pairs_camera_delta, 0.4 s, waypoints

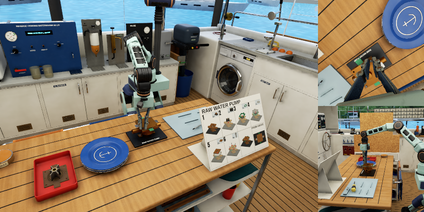R -83 100 1080, -5 87 49, -99 3 -14, 12. Base. Camera 745, 5 -86 -50

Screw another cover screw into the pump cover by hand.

position x=-1 y=+5 z=+3 rotation rx=+0.7 ry=-4.2 rz=-2.5 grip=-1 | base forward=+0 left=+0 turn_left=+0.0
